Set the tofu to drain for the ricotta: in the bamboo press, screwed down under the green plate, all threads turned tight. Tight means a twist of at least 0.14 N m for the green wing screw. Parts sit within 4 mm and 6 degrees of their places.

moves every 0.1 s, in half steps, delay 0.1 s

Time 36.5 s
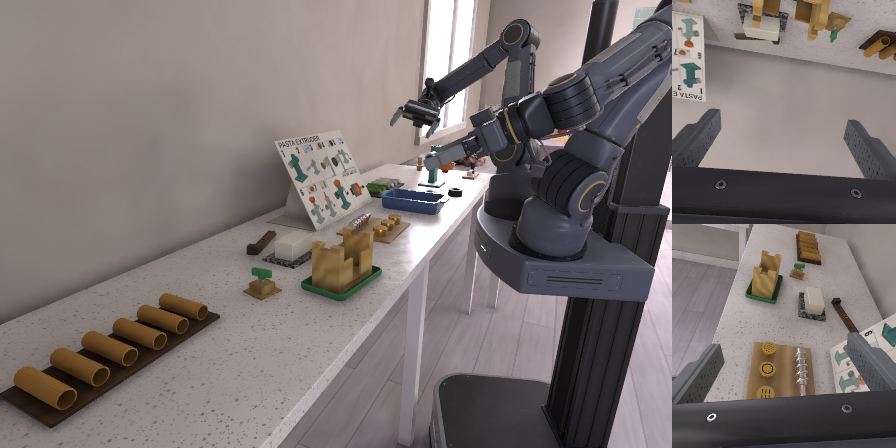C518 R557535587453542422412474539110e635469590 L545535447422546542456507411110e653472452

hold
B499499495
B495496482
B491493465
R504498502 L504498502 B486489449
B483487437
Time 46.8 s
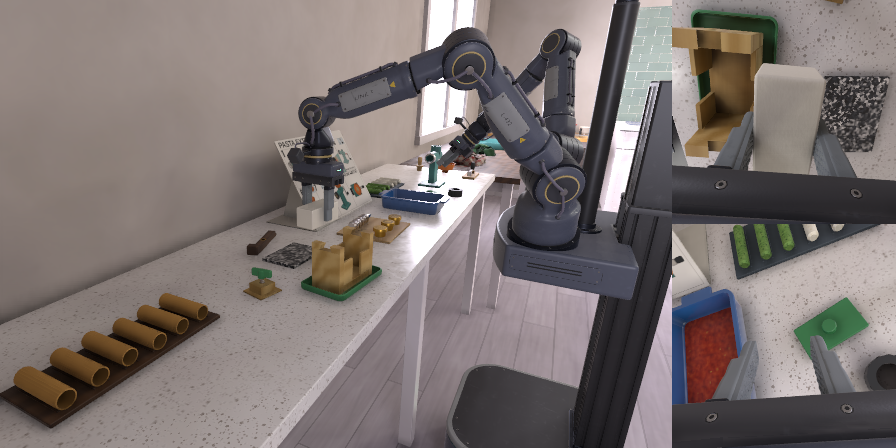C518 R601576658438574526559521578046e674474605 L489576481500600500418500557045e560490461

R500514509505506498500e505510521
R500516509504506497500e512514526
R501524507503504495500e523524538
R499524506504504496500e540536549
R504514511505506498500e562546551
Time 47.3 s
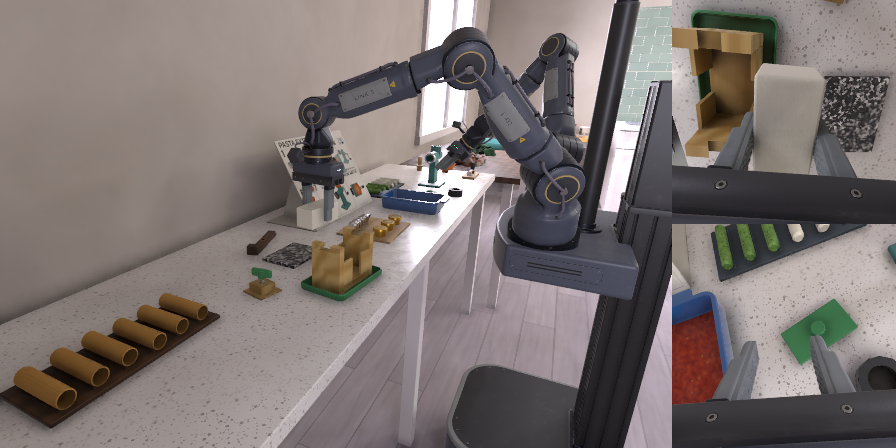C518 R601581660442575532562515577046e676477611 L489576481500600500418500557045e560490461

R506520523512512495500e575574569
R505536536520518492500e560596586
R500538540521518495500e532592580
R498528530517514497500e508564555
R499514515510508498500e499534529
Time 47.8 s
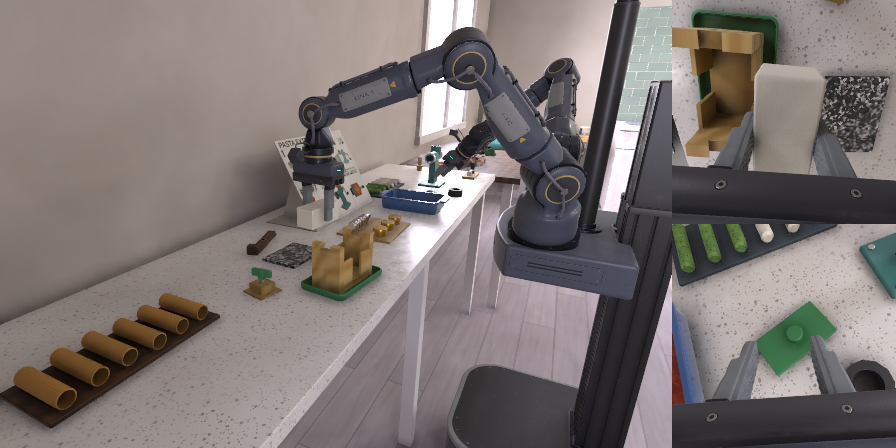C518 R602588666450574545570505571046e690495628 L489576481500600500418500557045e560490461

Re496516512
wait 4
R503498499
hold
hold
R503498499 L513498491
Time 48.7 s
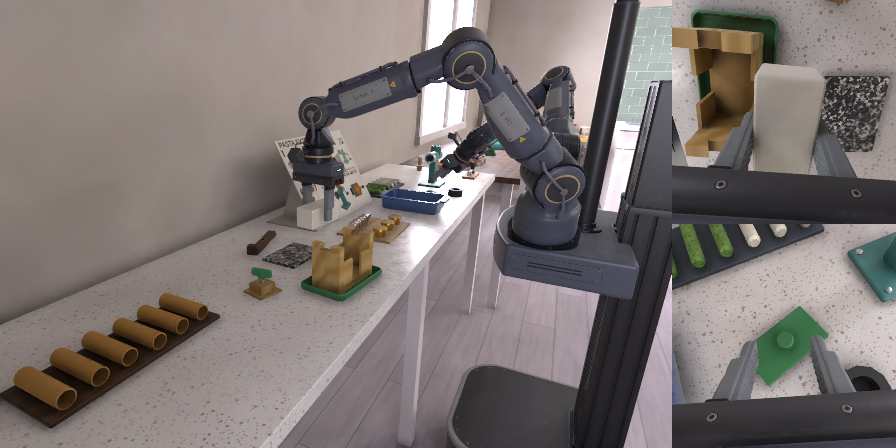C518 R602591669453572551574500568046e690499631 L489576481500600500418500557045e560490461

L527500482
L545504469
L555508460499500502500e539476470
L558514460
L551520465
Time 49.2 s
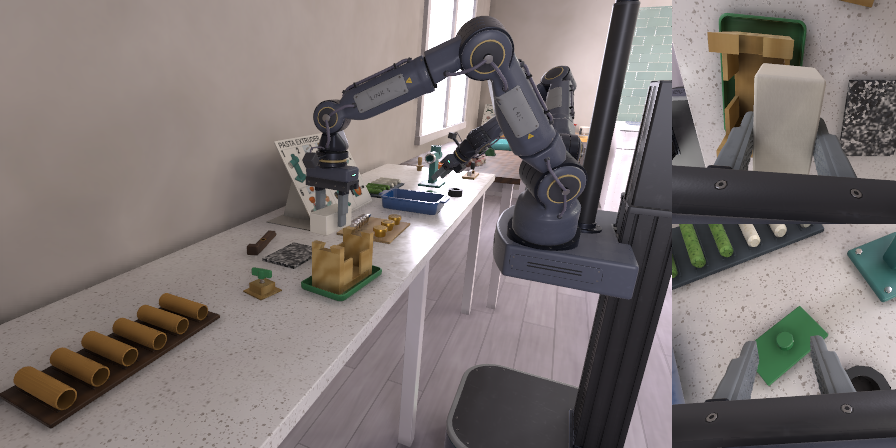C518 R602591669453572551574500568046e690499631 L498577475499600499418500557045e566486457

R501498498 L533536478
L517550488
L506560496
L503560499
L503560499
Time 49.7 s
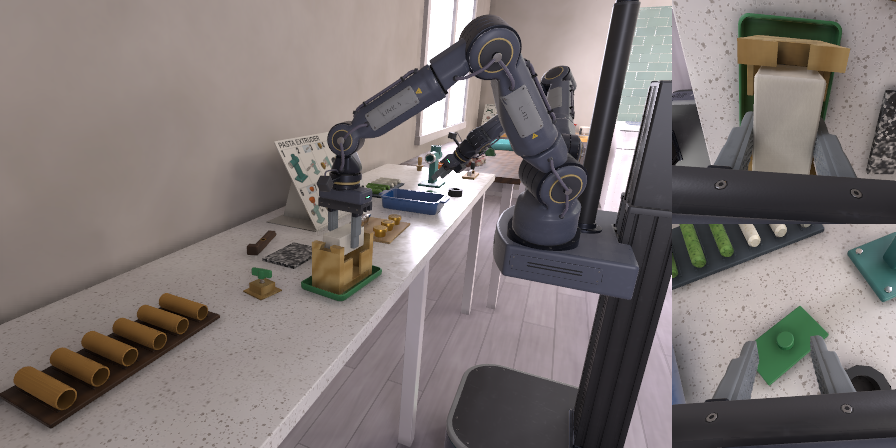C518 R602590669453572551574500568046e690499631 L504589471499600499418500557045e568485454

L501556498
L501546498
L501534498
L503520499
L503510499500500500522
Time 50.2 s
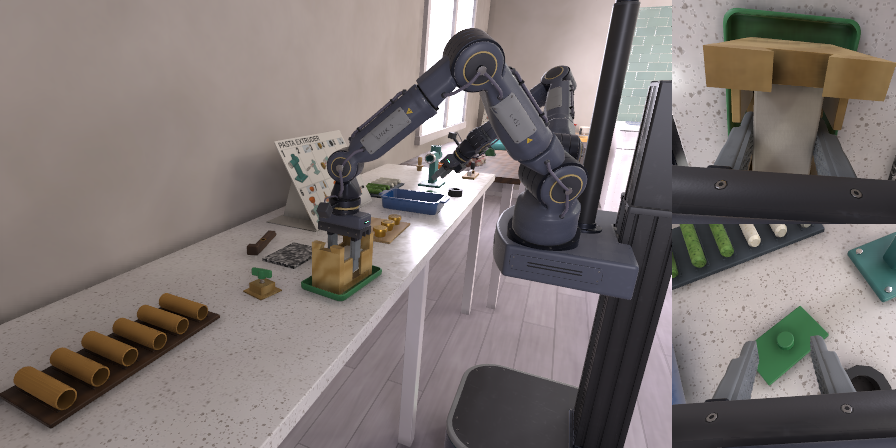C518 R602590669453572551574500568046e690499631 L504602471499600499418500557045e561491455

L502504501
hold
hold
hold
L501498498
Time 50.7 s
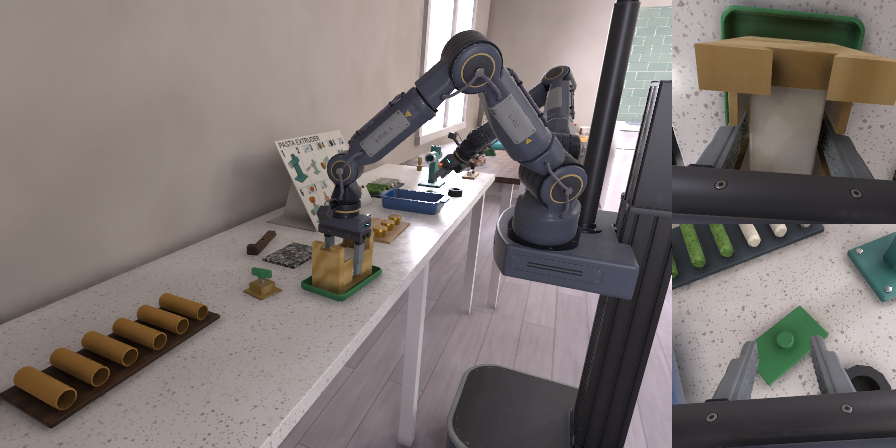C518 R602591669453572551574500568046e690499631 L504603471500600499418500557068e560492455

hold
hold
R496510504 L501488498
R491524509 L503476499
R485544517498502499500 L502458501
R481554520 L502446501
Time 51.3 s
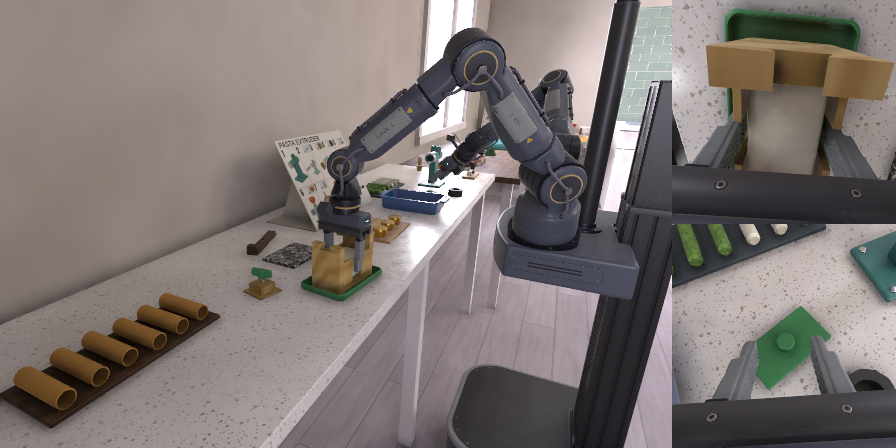C518 R601593670453572551574500568046e689502634 L504601471499600499418500557067e562491455

R481554520 L500436500
R485546517 L503438499
R490530511 L503450499
R496518504 L501466498
R499504502 L501484498
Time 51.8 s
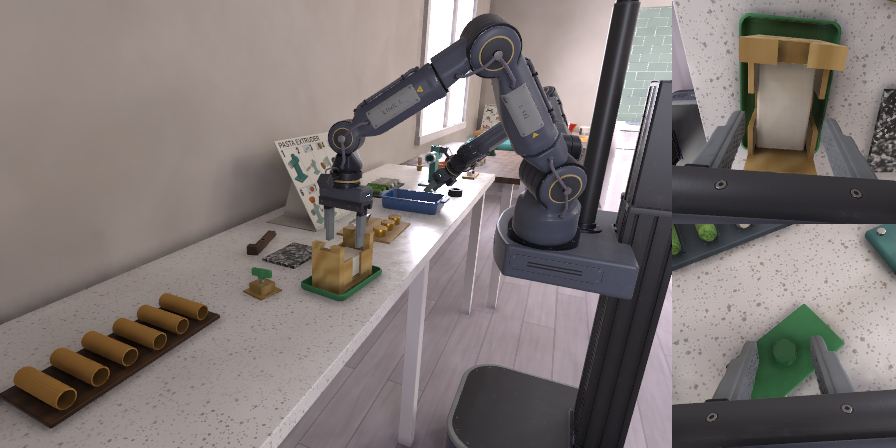C518 R596606675454572551574500567046e686515642 L504586471499600499418500557067e568485455

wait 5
L501500498
hold
hold
hold
R501500498500500500460
R501500498500500500460
R501498498502500501460
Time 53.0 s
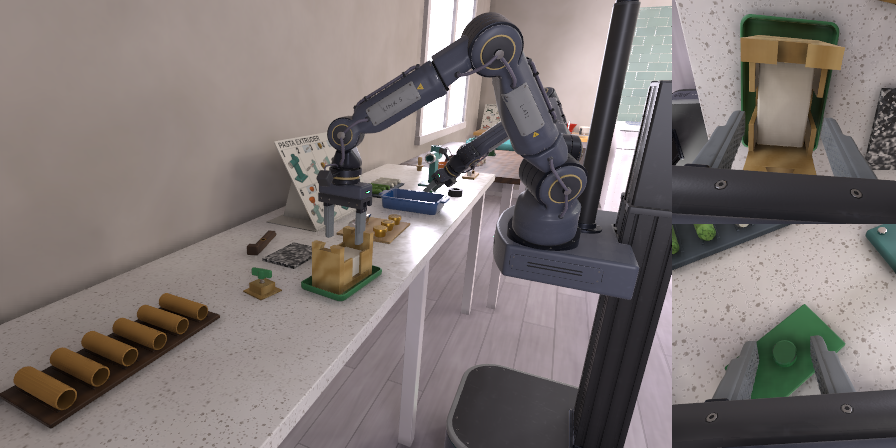C518 R596606675454572551574500567046e686516643 L504585471500600499418500557067e569484455

hold
R503498499500500500469
hold
R502494501 L501492498
R501484498 L501480498
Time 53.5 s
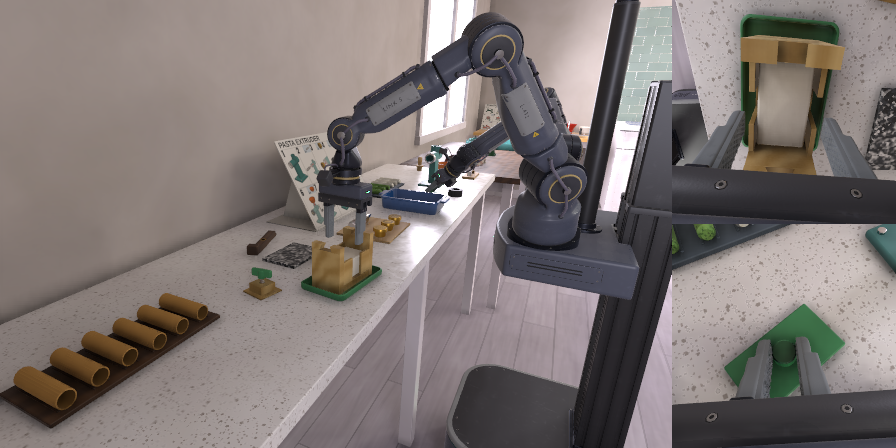C518 R596606675454572551574500567021e686517643 L504585471500600499418500557067e569484455

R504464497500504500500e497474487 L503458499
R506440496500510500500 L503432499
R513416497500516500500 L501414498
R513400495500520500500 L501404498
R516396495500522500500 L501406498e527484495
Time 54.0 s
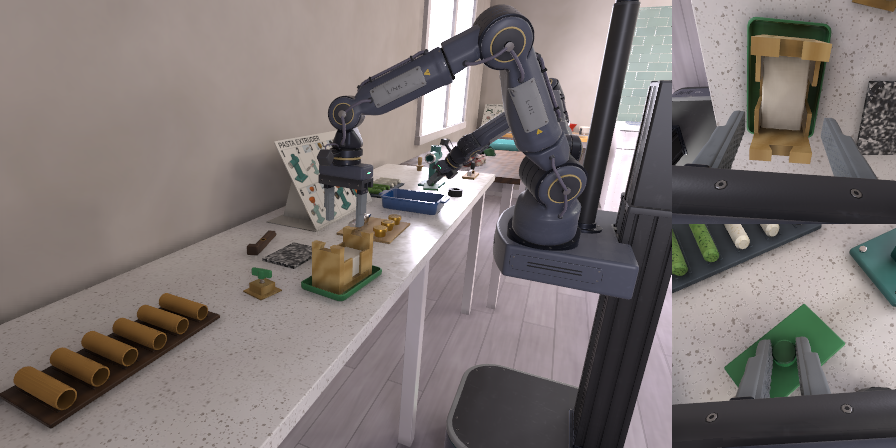C518 R597595675457572554578500562021e686506638 L504572471499600499418500557067e574481455

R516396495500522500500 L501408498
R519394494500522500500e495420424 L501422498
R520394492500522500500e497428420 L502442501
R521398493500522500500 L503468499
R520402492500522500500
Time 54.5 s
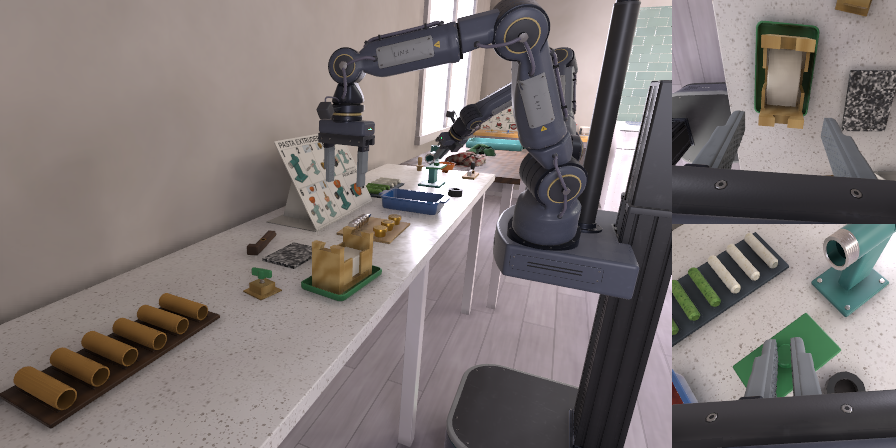C518 R601568673468572561589500546004e684484619 L504552471499600499418500557067e580477455

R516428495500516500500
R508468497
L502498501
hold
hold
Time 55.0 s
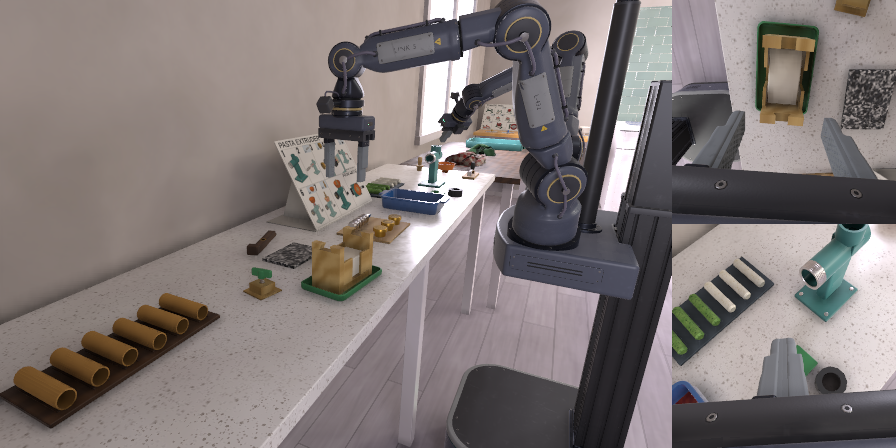C518 R604554672475572565593500536000e682475606 L504550471500600499418500557067e580477455

R501508498500504500500
R502518496498510499500
R500536496498520499500
R498550495497528501540
R495558493497532501540
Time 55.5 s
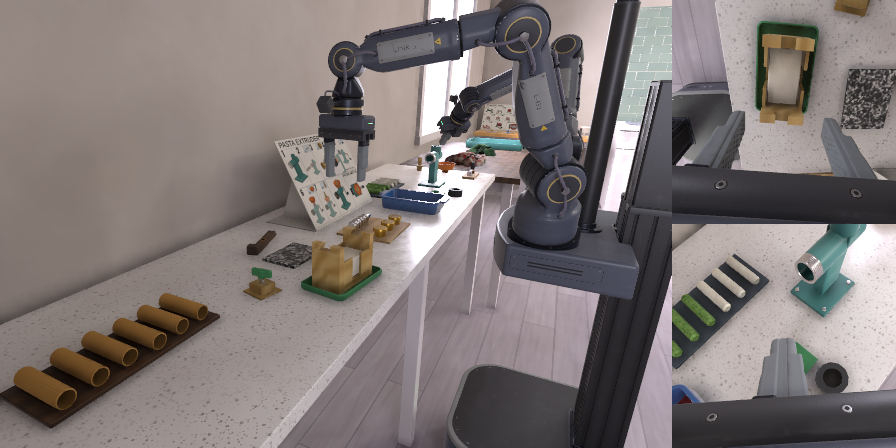C518 R604557672478573565595500532000e681478612 L504550471500600499418500557067e580477455

R496560494498534499540
R497562492501534498540
R497564492501536498539
R497562492502534501500e443560557
R499560493502534501500e444562550
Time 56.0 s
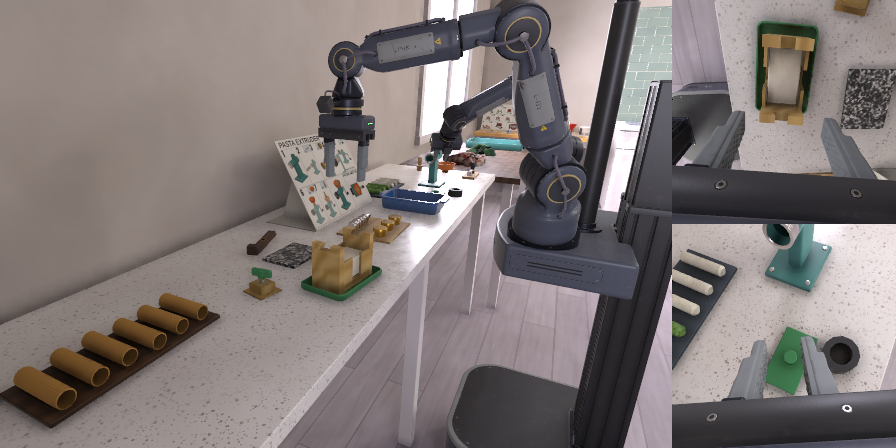C518 R602572670498574567600500503029e670492630 L504550471499600499418500557067e580477455

R499560493504534500500
R499554493504530500500
R499542493503524499500
R500526496502516501500
R501512498
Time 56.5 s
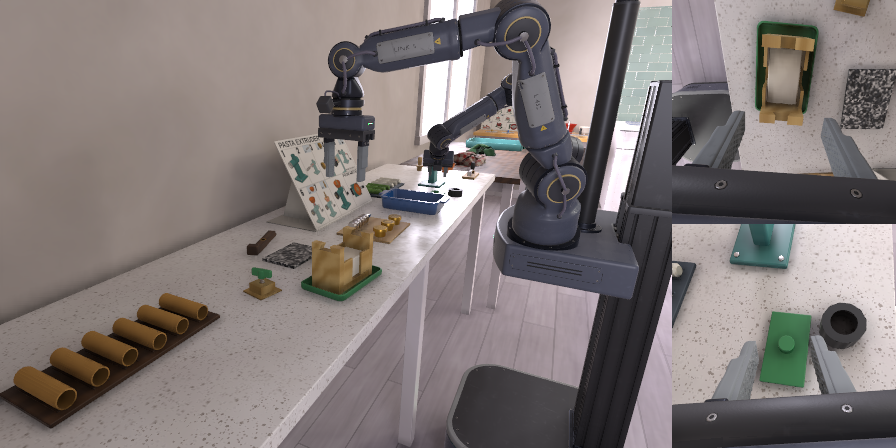C518 R602588669518572567597500475046e657505639 L504550471500600499418500557067e580477455

R503504499500502500500
hold
hold
R502512505
R505526513
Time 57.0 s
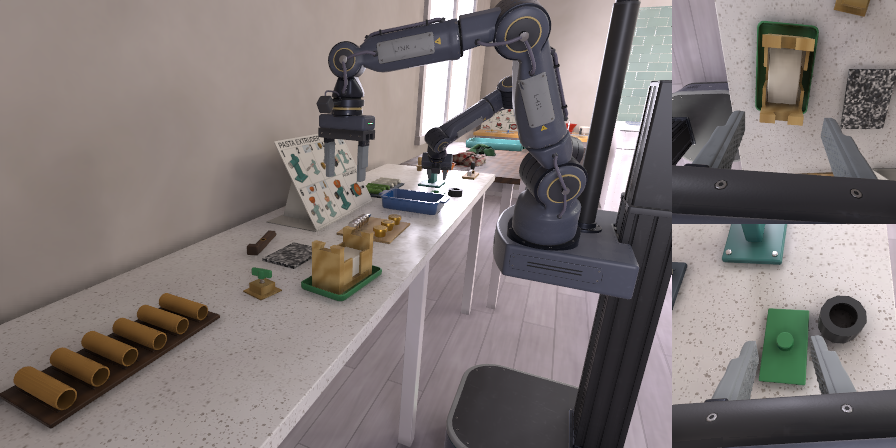C518 R601591669521572566595500470046e655507640 L504550471500600499418500557067e580477455

R507546521
R509558527
R509558527
R509548522
R506530514e501528512
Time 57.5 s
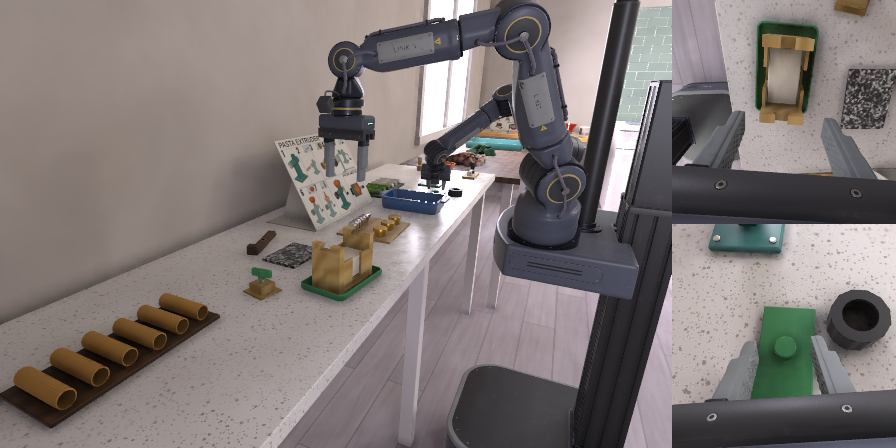C518 R603603675521572566595500469046e654514644 L504550471500600499418500557067e580477455

R505518507
R503506504
hold
hold
R500498500500500500460
R500498500500500500460
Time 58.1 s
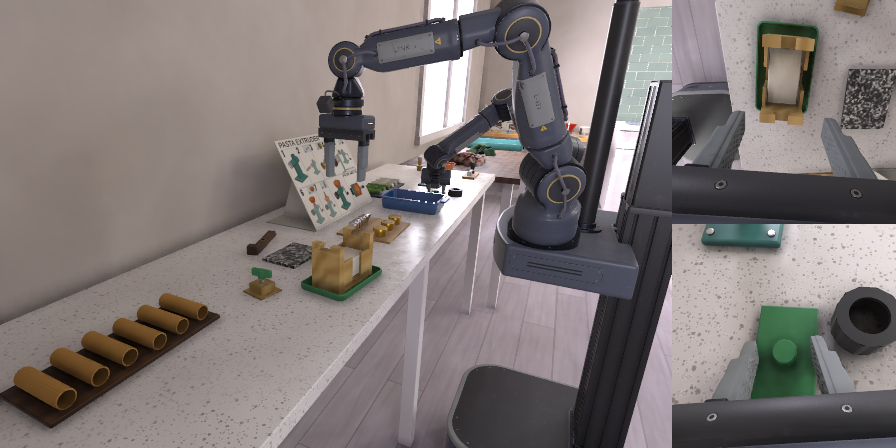C518 R604607676521572566595500470046e654518645 L504550471500600499418500557067e580477455

R501500498500500500460
hold
R501498498500500500460
R503498499502500501472
hold
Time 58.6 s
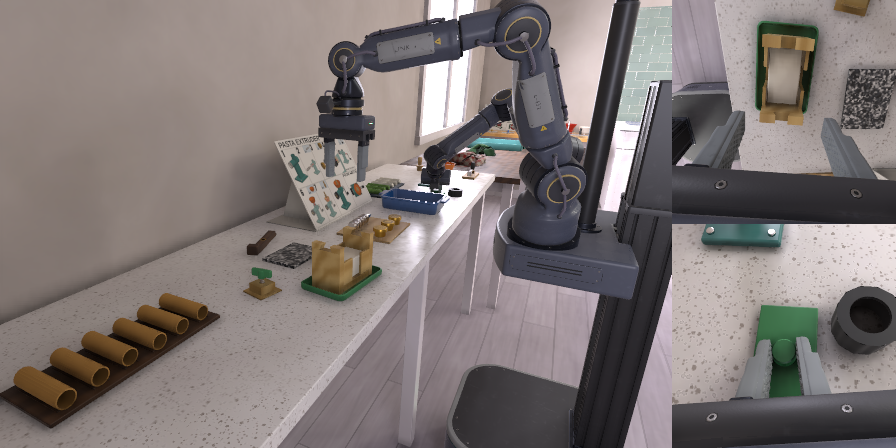C518 R604607676521572566595500470021e654518645 L504550471500600499418500557067e580477455

R503498499500500500500
R500496500
R500488500
R501476498
R503450499500502500500
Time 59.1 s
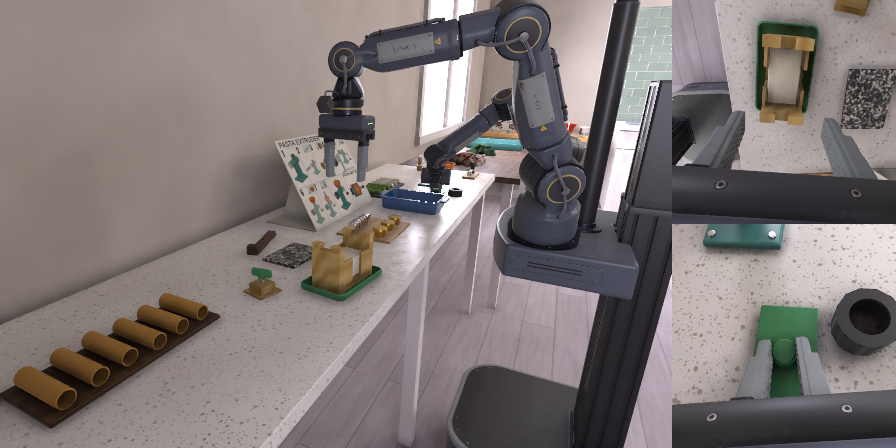C518 R604606676521572566595500470021e654517645 L504550471500600499418500557067e580477455

R503426499500504500500
R504406497500506500500
R504398496500506500500e520444472
R506392496500508500500e524446470
R508392497500508500500e523448467
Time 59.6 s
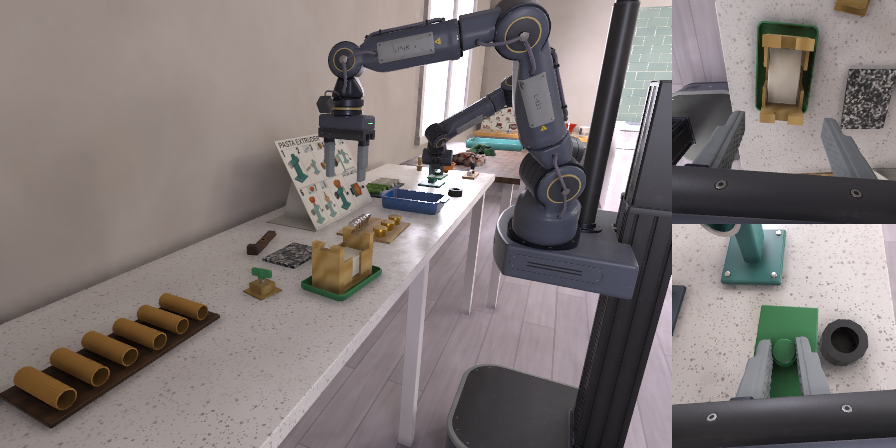C518 R604585676524572565594500466021e658505640 L504550471500600499418500557067e580477455

R509392496500508500500e522448464
R513392493500506500500e523448462
R519398489500506500500e524452461
R523408489500506500500e523456462
R520430492
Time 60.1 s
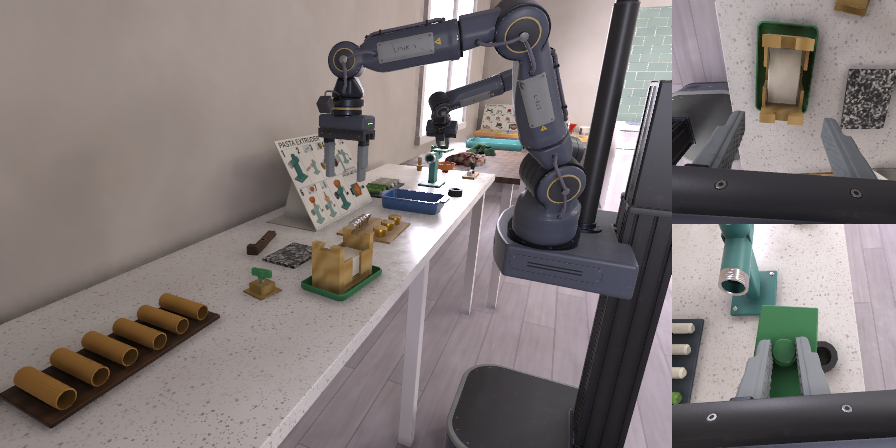C518 R606561675527572564592500461021e664492630 L504550471500600499418500557067e580477455

R514452494500504500500
R509478496
hold
hold
hold
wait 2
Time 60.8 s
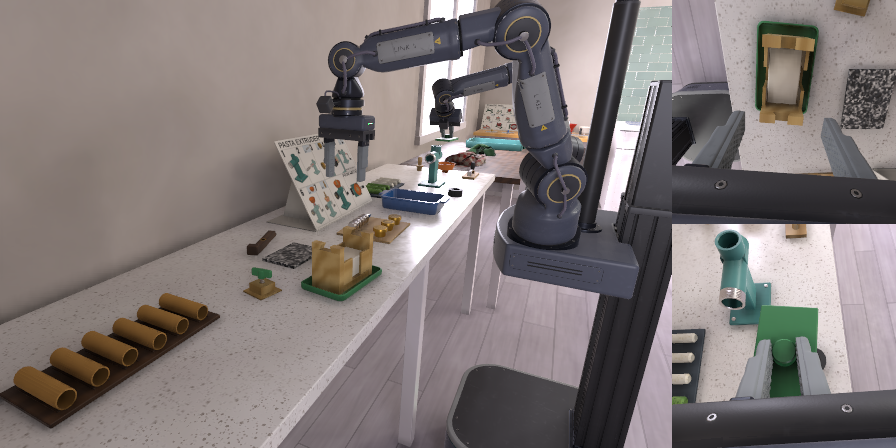C518 R609550673529572563591500458021e667486625 L504550471500600499418500557067e580477455

B500504500
B501511500
B502520500
B503528500
B503537500
B504543500
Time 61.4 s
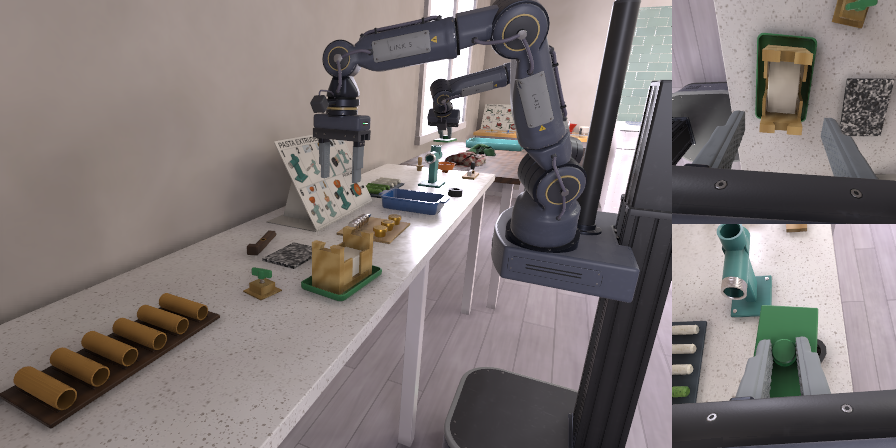C518 R607550669529572563591500458021e663487619 L502550467499600499418500557067e576477449

B504551500
B505557500
B505562500
B506565500
B506569499
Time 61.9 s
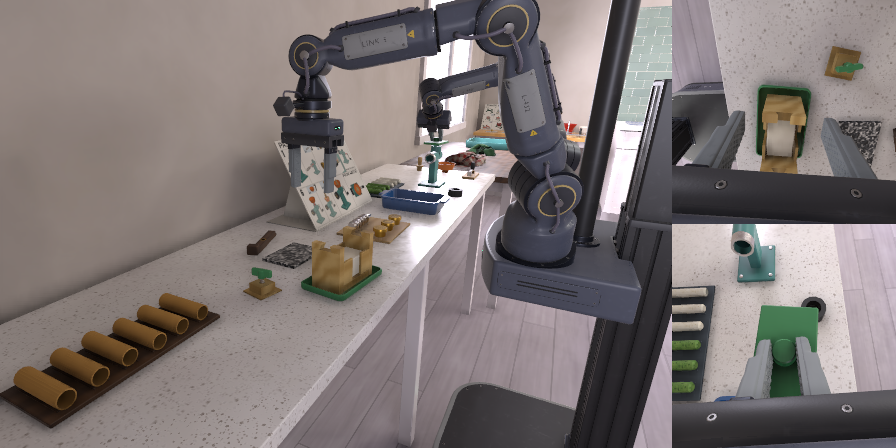C518 R591550645529572563591500458021e649487597 L486550442499600499418500557067e562477426

B507574499
B506574500
B506575500
B506575500
B507574500
